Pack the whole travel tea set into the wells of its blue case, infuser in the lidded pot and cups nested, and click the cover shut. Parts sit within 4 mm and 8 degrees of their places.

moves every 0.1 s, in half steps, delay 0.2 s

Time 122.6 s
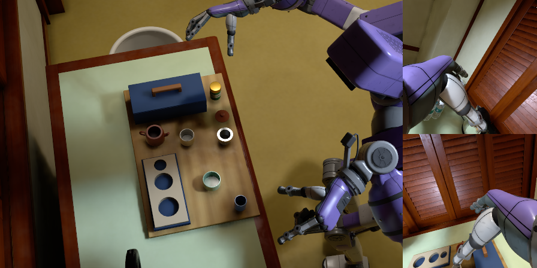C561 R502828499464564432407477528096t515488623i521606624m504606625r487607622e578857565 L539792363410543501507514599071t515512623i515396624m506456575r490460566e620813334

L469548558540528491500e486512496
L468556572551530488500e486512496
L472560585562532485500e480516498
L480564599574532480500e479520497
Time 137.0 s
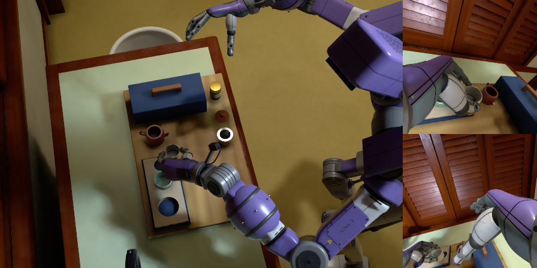C561 R502828499464564432407477528096t515488623i521606624m504606625r487607622e578857565 L474883444482562577597500523024t515481624i515428626m506457564r490459557e564873366

L485520466
L492516486
hold
L500500500
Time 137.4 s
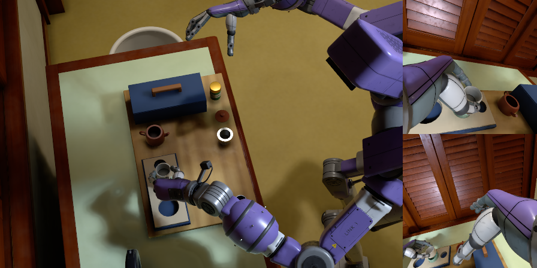C561 R502828499464564432407477528096t515488623i521606624m504606625r487607622e578857565 L469886432479562576596500527024t515481624i515428626m506456563r490458556e566871363

hold
hold
L500504500
L498510499
L498512499
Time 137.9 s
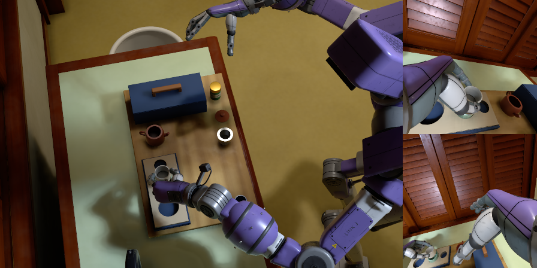C561 R502828499464564432407477528096t515488623i521606624m504606625r487607622e578857565 L469887431479562576596500527024t515481624i515428626m506456563r490458556e566871363

L500512500
L500510500
L500512500
L500512500
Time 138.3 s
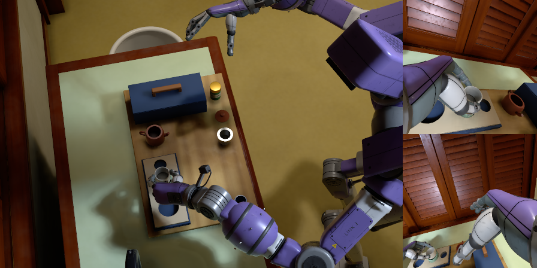C561 R502828499464564432407477528096t515488623i521606624m504606625r487607622e578857565 L468889431479562576596500527024t515481624i515428626m506456563r490458556e566872363

L500512500
L500510500
L500510500
L500510500
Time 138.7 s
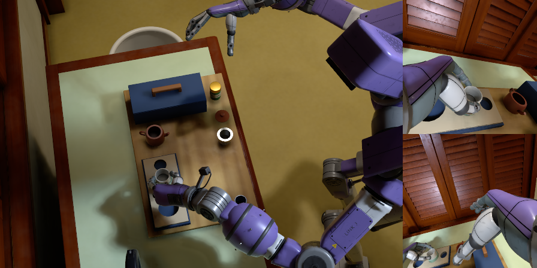C561 R502828499464564432407477528096t515488623i521606624m504606625r487607622e578857565 L468891431479562576596500527024t515481624i515428626m506456563r490458556e567873363

L500510500
L500510500
L500510500
L500512500
